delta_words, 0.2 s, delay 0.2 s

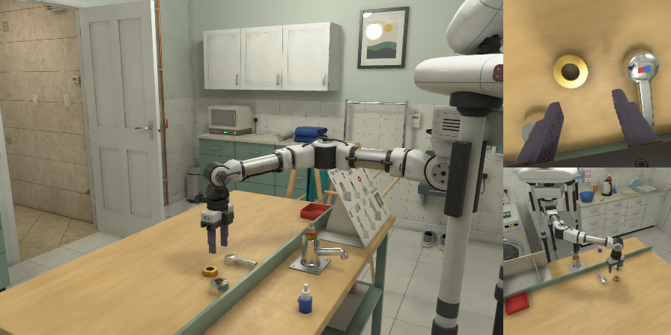R -101 496 1158, 0 100 0, 49 0 87, 52. Base. Camera 1407, 0 21 98, 100 0 0

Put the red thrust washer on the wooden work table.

R right 90 up 39 away 19 tipaway 0 B500500500
